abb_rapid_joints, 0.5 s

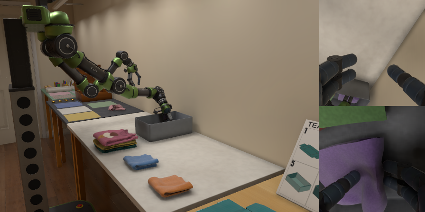R joints -14 47 34 -49 -92 -61, 729 -175 41, 19 -18 -97, 13 98 -16, 30, tips 0 -24 146, 12 23 147, -12 22 147. L joints 1 32 107 -7 -94 -159, 664 220 286, 14 -14 -98, 93 36 8, 41, tips 0 30 146, 12 -28 147, -12 -29 147. Torso joints 624. Base. Camera -137 -1642 538, 46 86 -21, 88 -48 -3
T_ROB_R: MoveAbsJ [-14.2,46.9,34.4,-49.5,-91.8,-61.4], vmax, fine, tool0;
T_ROB_R: g_MoveTo 29.7;
T_ROB_R: Set_thumb [0.0,-24.3,145.9];
T_ROB_R: Set_index [11.5,22.6,146.8];
T_ROB_R: Set_middle [-11.5,22.5,146.7];
T_ROB_L: MoveAbsJ [0.6,31.8,107.3,-6.6,-93.5,-159.5], vmax, fine, tool0;
T_ROB_L: g_MoveTo 41.0;
T_ROB_L: Set_thumb [0.0,29.8,145.8];
T_ROB_L: Set_index [11.5,-28.1,147.0];
T_ROB_L: Set_middle [-11.5,-28.6,146.6];
Set_torso [623.7];
Set_base [0.0,0.0,0.0];

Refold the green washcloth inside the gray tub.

T_ROB_R: MoveAbsJ [-13.7,43.9,44.1,-48.1,-94.8,-66.8], vmax, fine, tool0;
T_ROB_R: g_MoveTo 32.2;
T_ROB_R: Set_thumb [0.0,-24.6,146.1];
T_ROB_R: Set_index [11.5,24.2,146.8];
T_ROB_R: Set_middle [-11.5,24.2,146.7];
T_ROB_L: g_MoveTo 41.1;
T_ROB_L: Set_thumb [0.0,30.1,145.7];
T_ROB_L: Set_index [11.5,-27.4,146.9];
T_ROB_L: Set_middle [-11.5,-28.7,146.5];
Set_base [0.0,0.1,0.0];
